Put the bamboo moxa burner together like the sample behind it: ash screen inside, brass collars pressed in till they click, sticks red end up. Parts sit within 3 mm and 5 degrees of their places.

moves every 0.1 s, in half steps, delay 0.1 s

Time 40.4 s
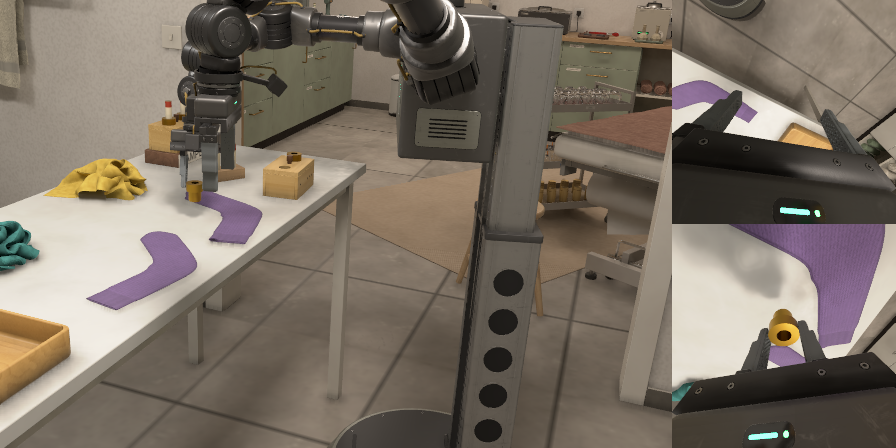C519 R423628666498598479600501494039e464539723 L458579524500600500493500400110e511488497

R580474586
R578472585
R577474587
R579474588
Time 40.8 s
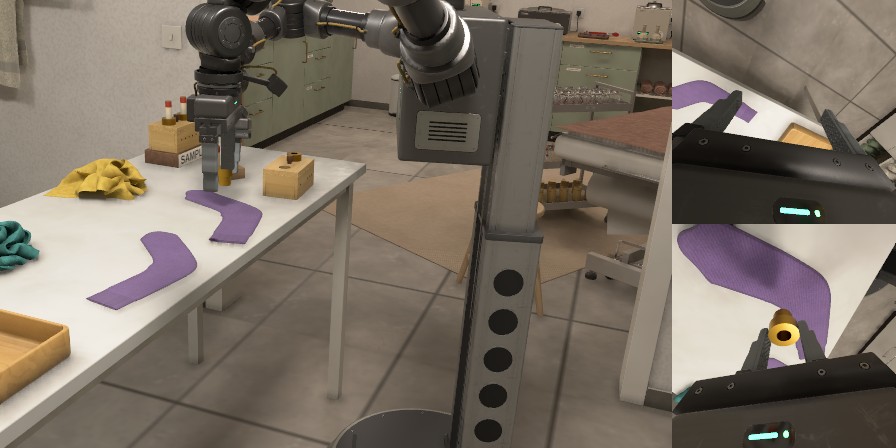C519 R438623682498598479600501494039e473534745 L458579523500600500493500400110e512489498

R578474585e570478588
R580474586e575478582
R580474586
R580474586
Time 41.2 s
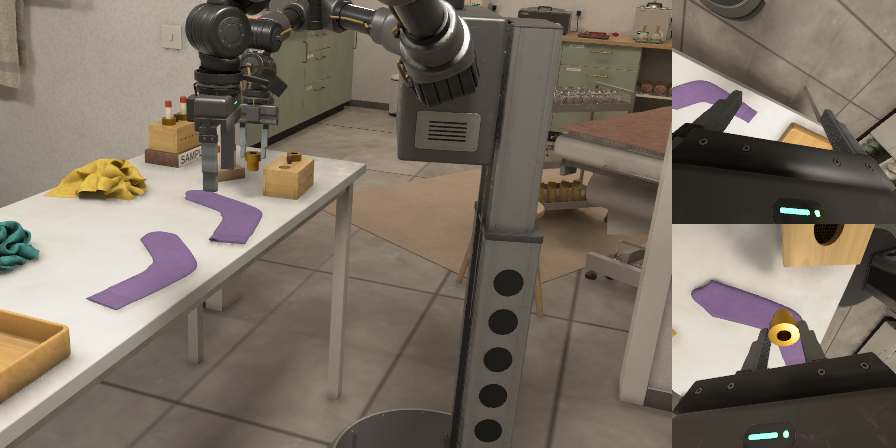C519 R456617702498598479600501494039e486530763 L458579523500600500493500400110e512489498

R578478585
R574486581
R553510558
R527532532
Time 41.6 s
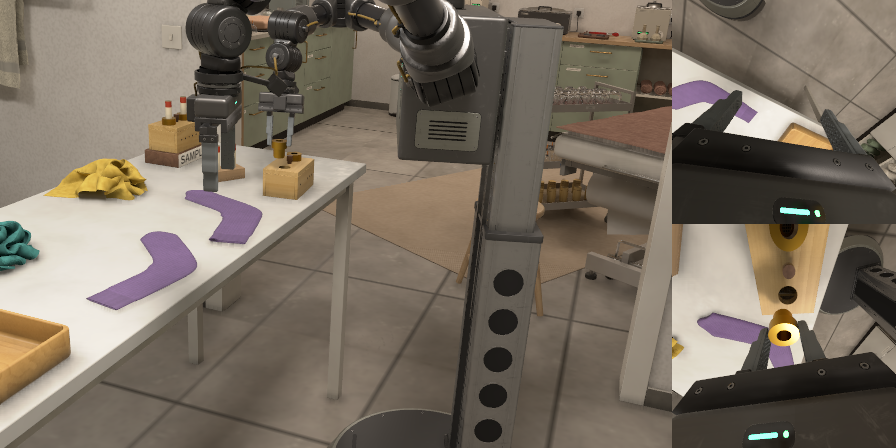C519 R470613718498598479600501494039e505530778 L458579524500600500493500400110e511489498

R509532510
hold
hold
hold
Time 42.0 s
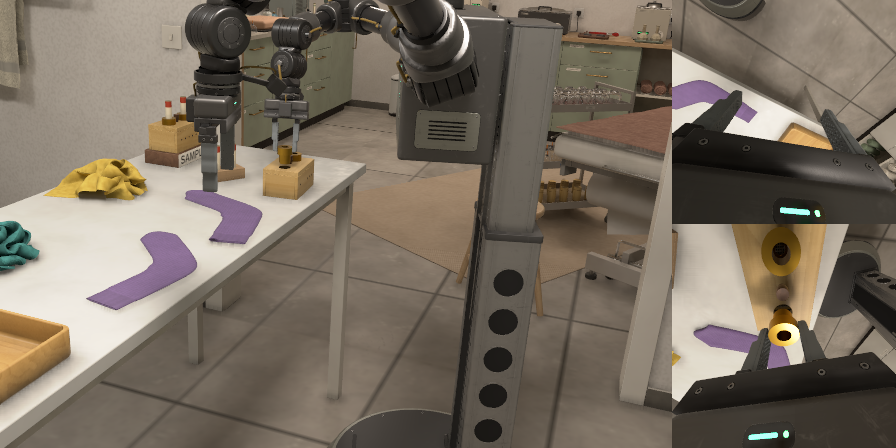C519 R472618720499598479600500494039e509533781 L458579523500600500493500400110e511489498

hold
hold
R498510499
R499518497
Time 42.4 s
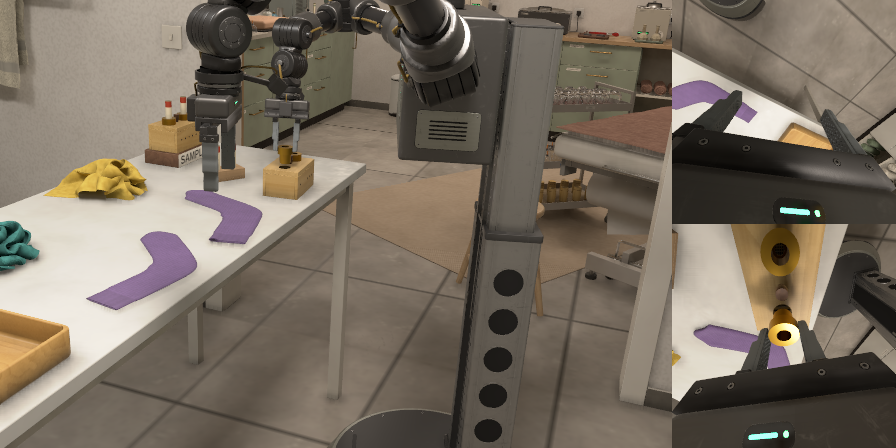C519 R472618720499598479600500494039e509533781 L459579524500600500493500400110e511489498

R501524498
R500520500
R500514500
hold
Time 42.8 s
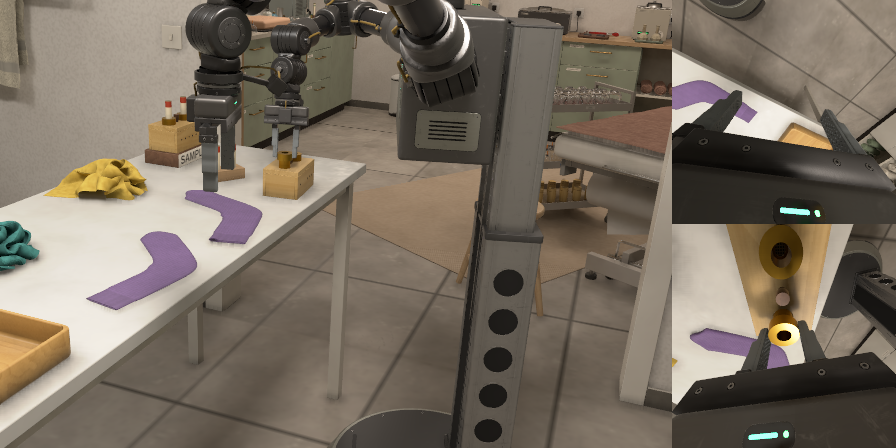C519 R472622720499598479600500494039e508535781 L458579523500600500493500400110e511489498

R500500500
hold
hold
R502514501e495498496
R502528501e494508495
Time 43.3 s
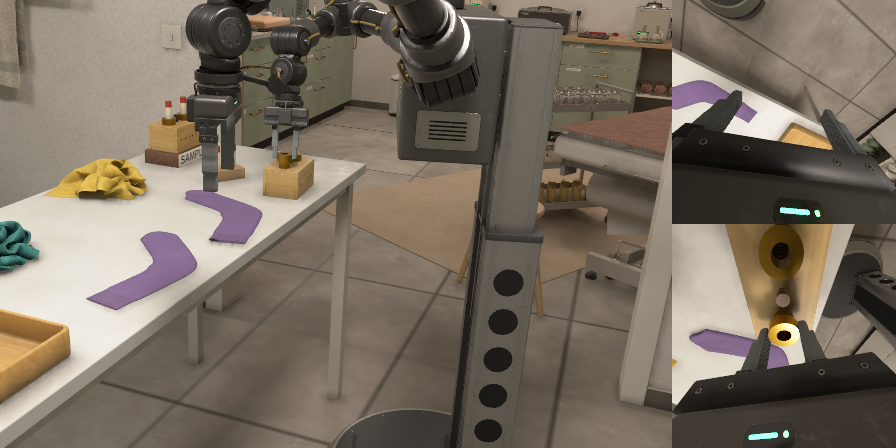C519 R472623720499598479600500494039e508535781 L458579523500600500493500400110e511489498

R500528500
R500514500500500500512
hold
hold
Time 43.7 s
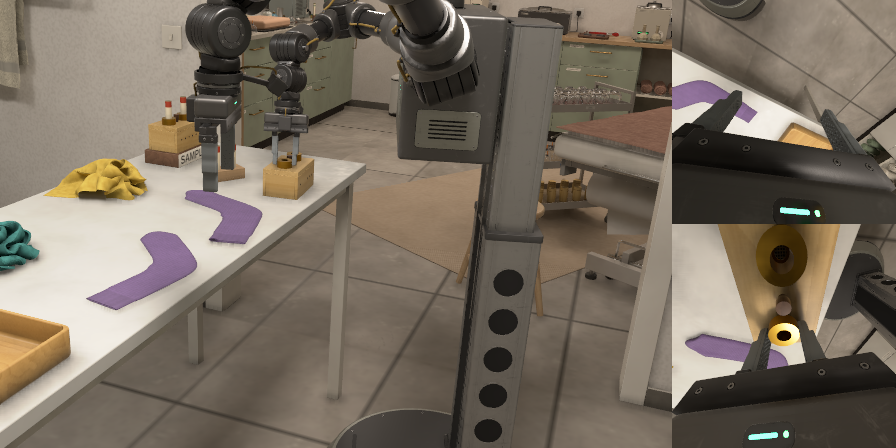C519 R472627720499598479600500494040e507537780 L458579524500600500493500400110e511489497

hold
R499498497
R499480493
R499464487
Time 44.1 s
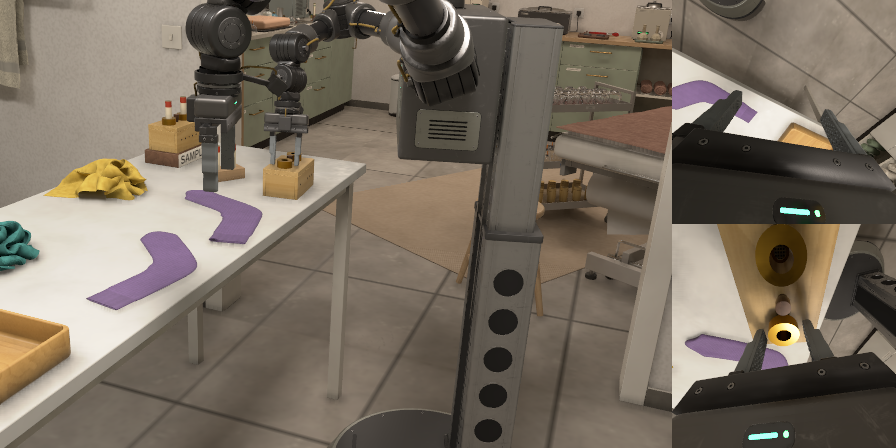C519 R472627720499598479600500494051e507537780 L458579524500600500493500400110e511489497

R500468489
hold
R500498500
R499500502500500500466
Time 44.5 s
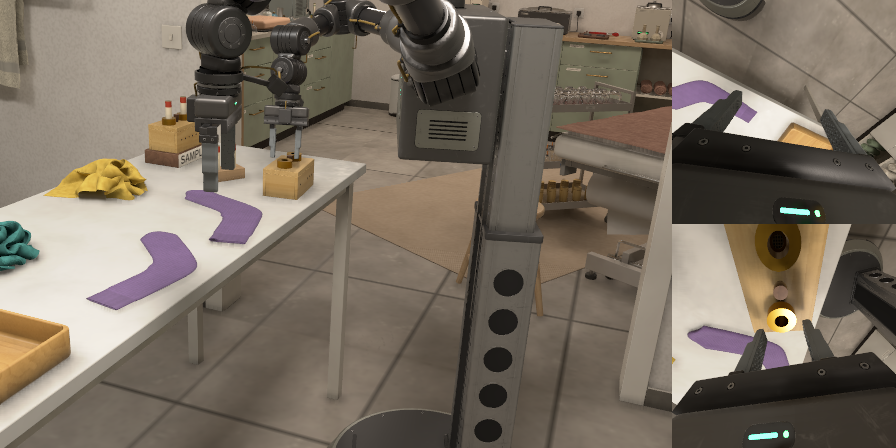C519 R472622718499598479600500494051e506534780 L458579523500600500493500400110e511489497

hold
hold
R501500498
hold
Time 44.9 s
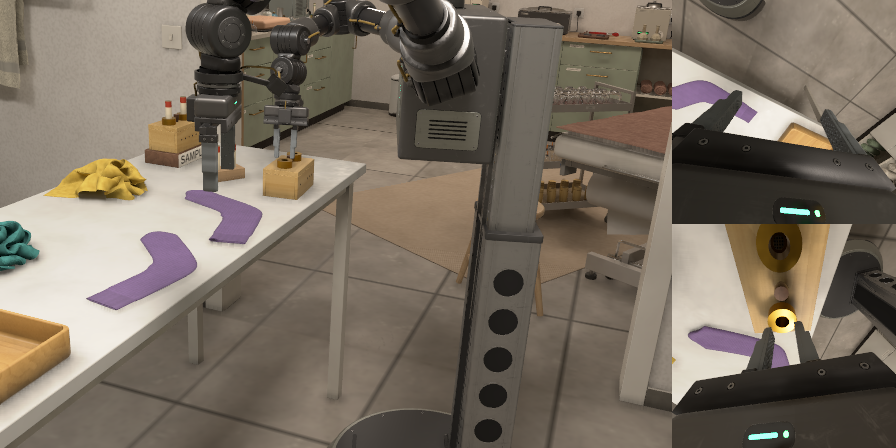C519 R472622718499598479600500494022e506534780 L458579523500600500493500400110e511489497

hold
hold
R500508500
R500516500
R500518500
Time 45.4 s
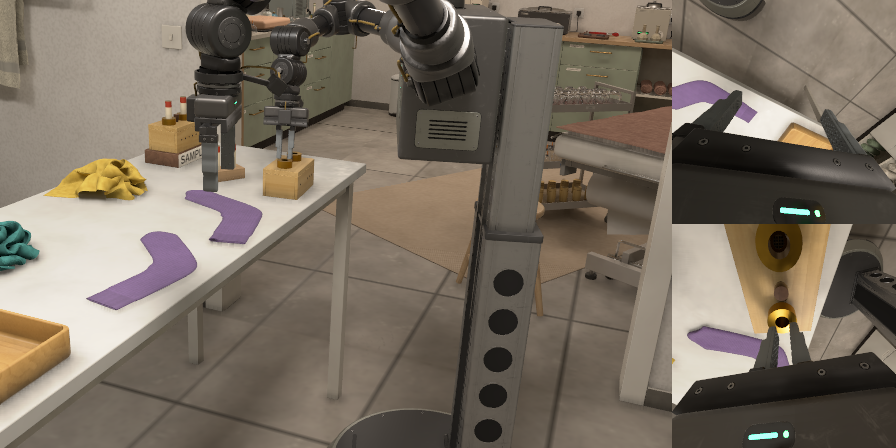C519 R472623718499598479600500494017e506534780 L458579523500600500493500400110e511489497

R500516500
R500522500
R499524502
R499524502
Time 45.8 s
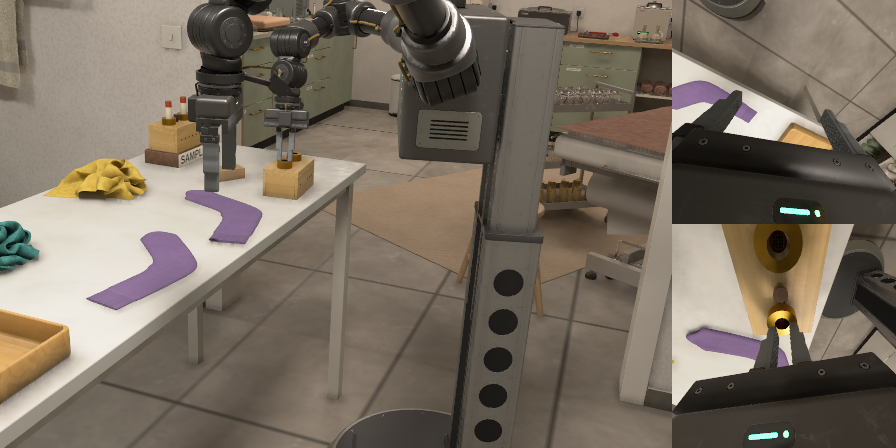C519 R472623718498598479600501494017e506535779 L459579523500600500493500400110e511489497

hold
hold
R498498504
R492474508500500500504
R470458528
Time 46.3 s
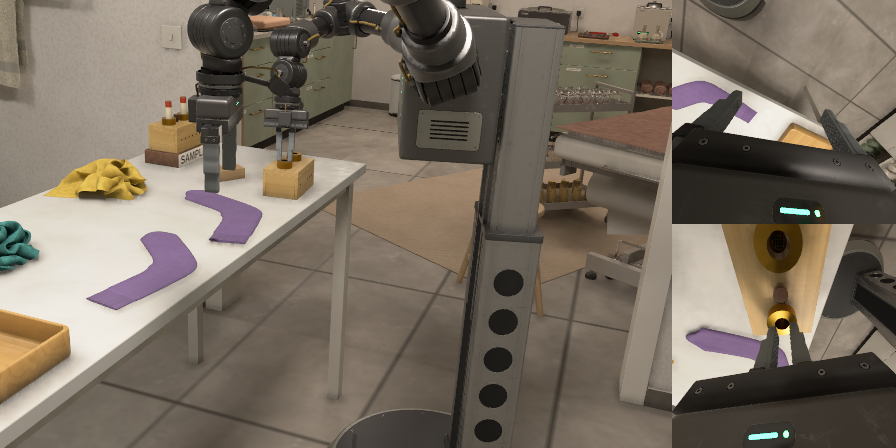C519 R472623718499598480600500494017e506535779 L459579523500600500493500400110e511489497

R449456550500500500508
R433468567e504476500
R426480572500500500505
R421488574
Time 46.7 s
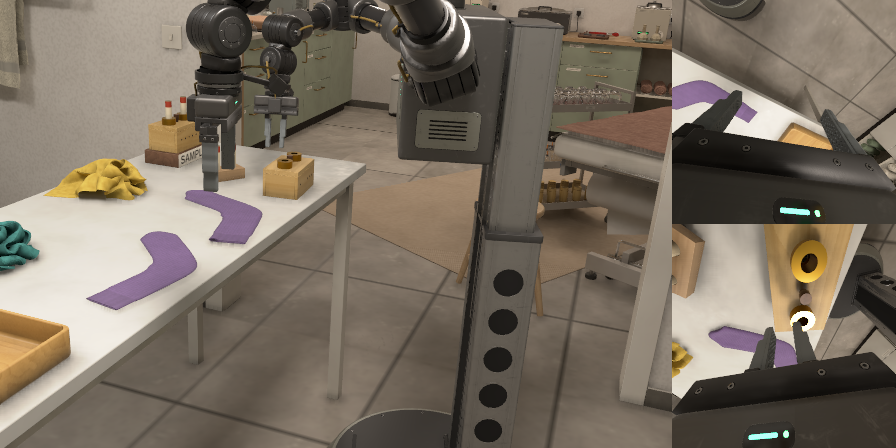C519 R465617725499598479600500494025e507531780 L459579523500600500493500400110e511489498

R420488576500500500504
R423490575
R425488574502500501504
R426490572
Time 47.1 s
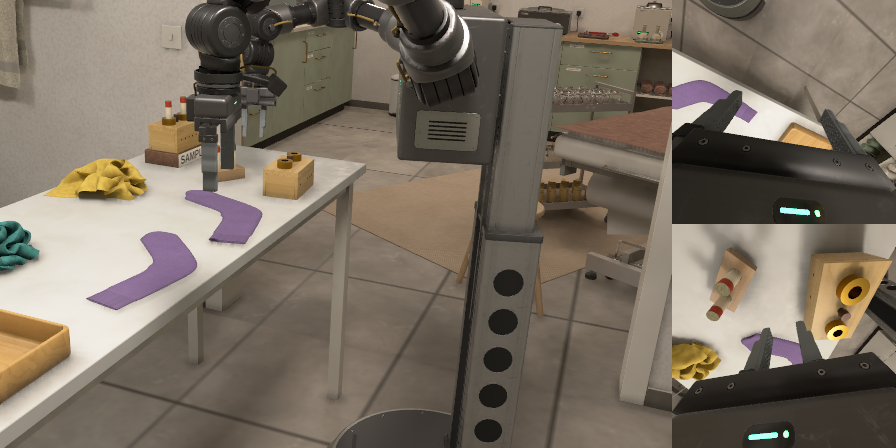C519 R450614739499598479600499494034e504529777 L458579524500600500493500400110e512489498

R430496569
R450518548
R476534524
R492530508
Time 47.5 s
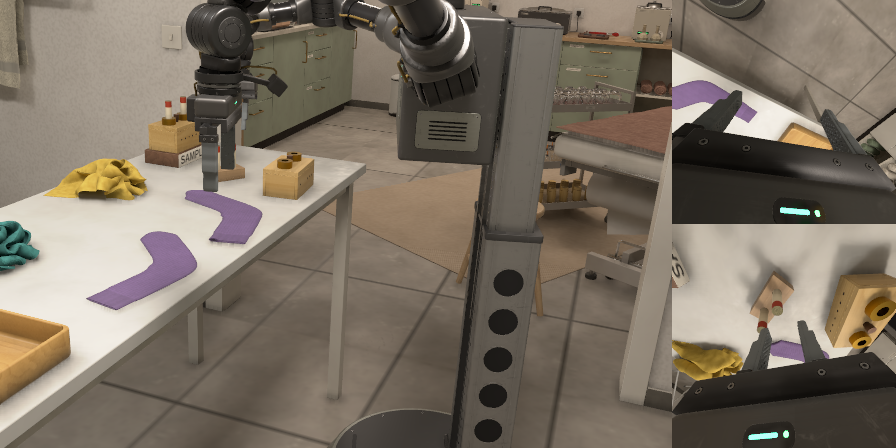C519 R435613754499598479600500494038e495529771 L458579523500600500493500400110e512489498

hold
hold
hold
hold
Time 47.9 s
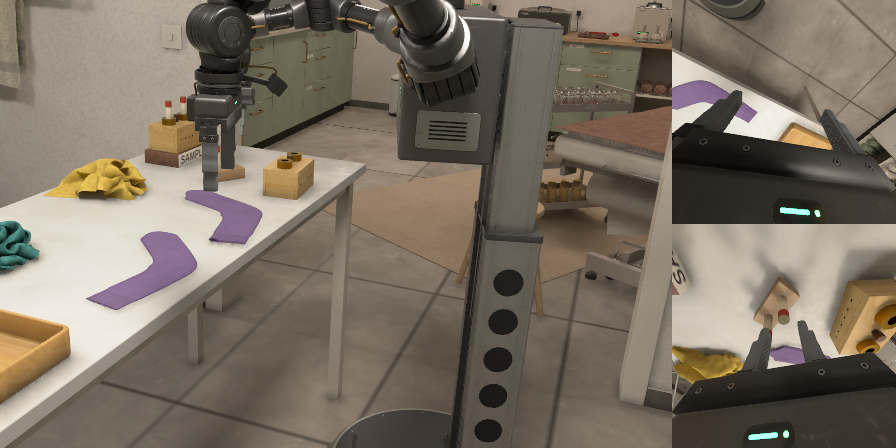C519 R434617755499598479600500494038e494531770 L458579524500600500493500400110e511489498

R501526498e498508499
R503550497e497520501
R505564498
R500554500
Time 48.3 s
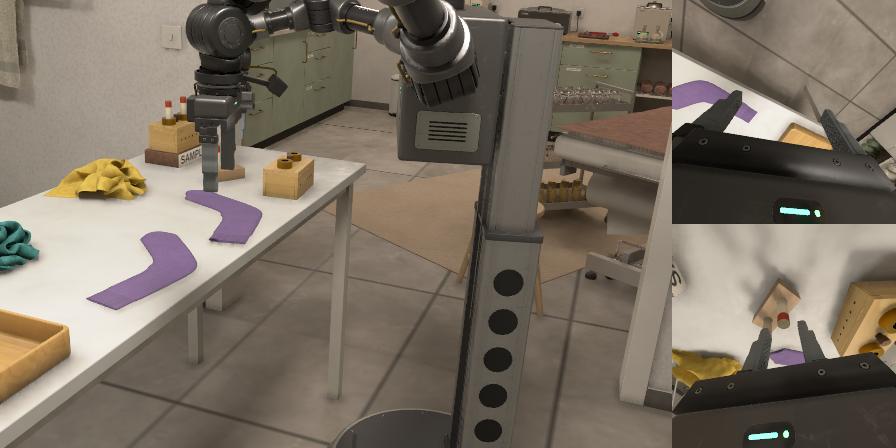C519 R434620755499598480600500494038e493533770 L458579523500600500493500400110e512489498

R500536500
hold
hold
R500498500500500500475
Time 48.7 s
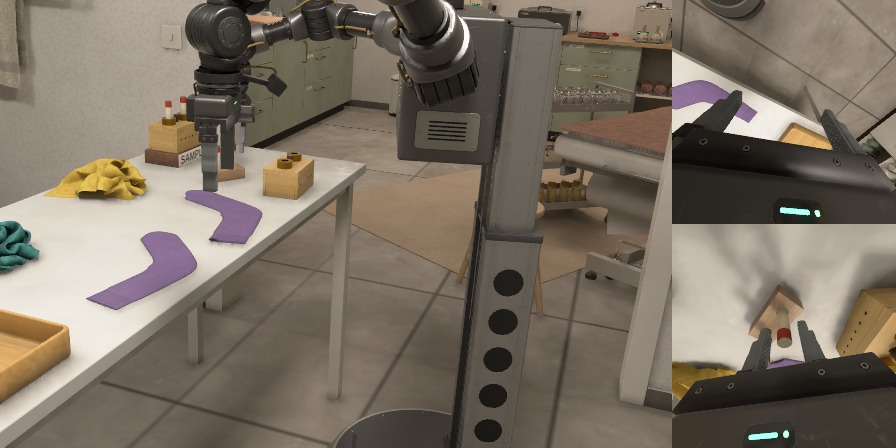C519 R434629754499598479600500494038e492537769 L458579524500600500493500400110e511489498

hold
hold
hold
hold
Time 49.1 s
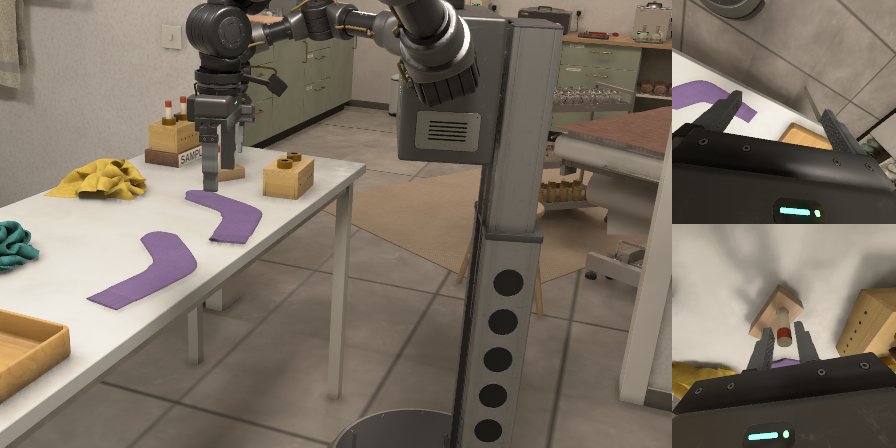C519 R434629754499598479600500494022e492537769 L458579523500600500493500400110e511489498

hold
hold
R502500501500500500494
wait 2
R500500500
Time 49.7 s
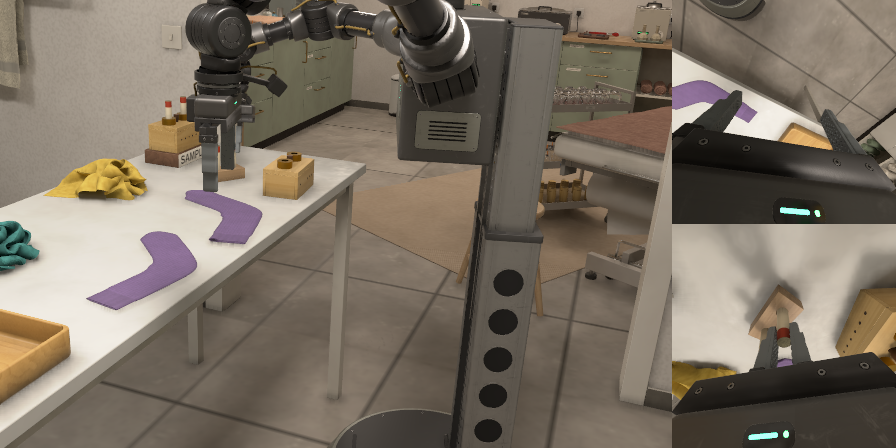C519 R434629754499598479600500494017e492537770 L458579523500600500493500400110e511489498

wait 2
R500470500
R503440497
R517418481
R540422463
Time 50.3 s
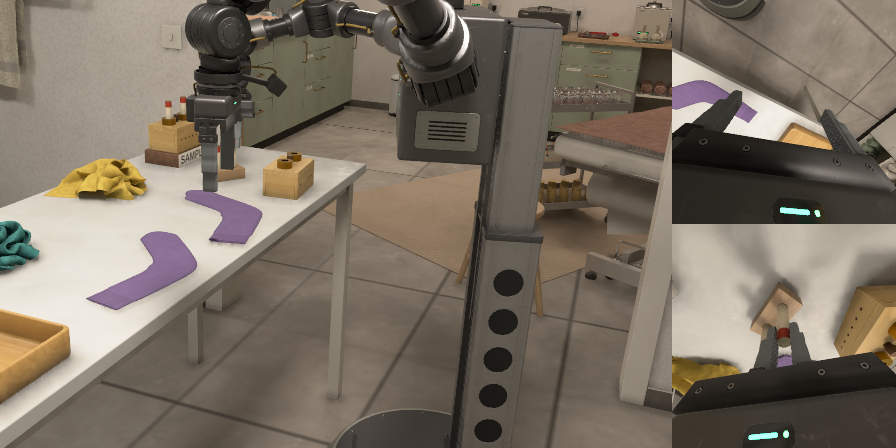C519 R434626754499598480600500494017e493534770 L458579524500600500493500400110e511489498

R561436446
R573450434e554476535
R581462426e550484531
R582464425e540484522
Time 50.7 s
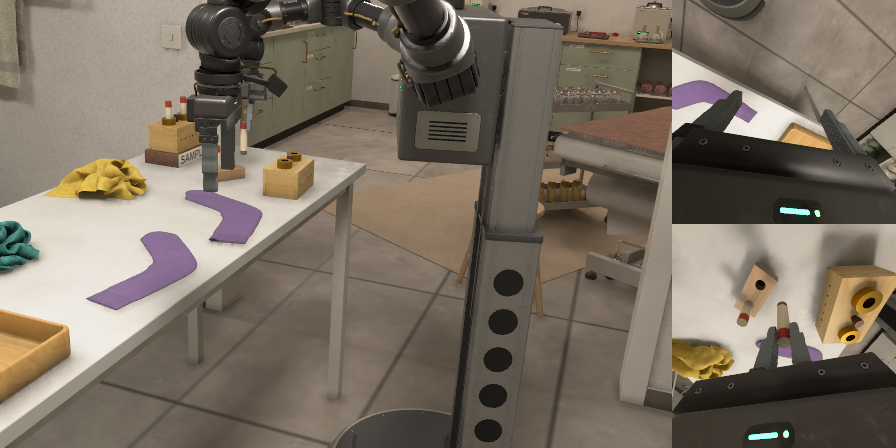C519 R442612747498598480600500494017e502528776 L458579523500600500493500400110e511489498

R582464423e534484517
R582462425498500499500e528478510
R583466425e524470506
R578474427e514474502
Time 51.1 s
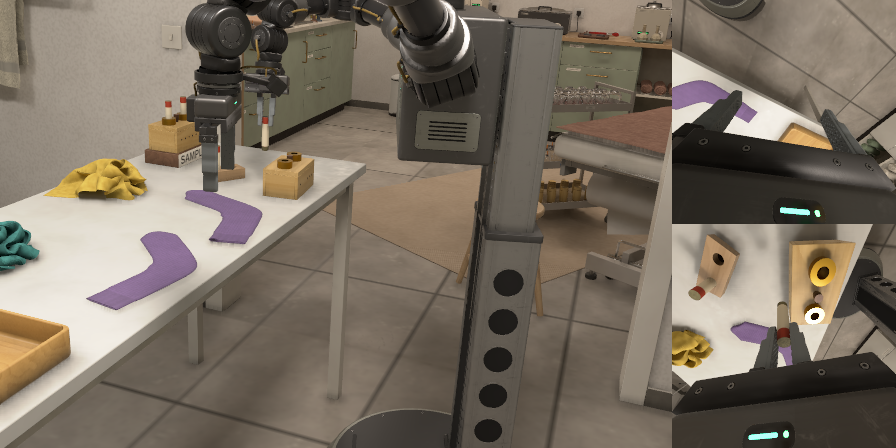C519 R460603731498598480600501494017e510524780 L458579523500600500493500400110e512489498

R557502446
R530530472
R510532491
hold
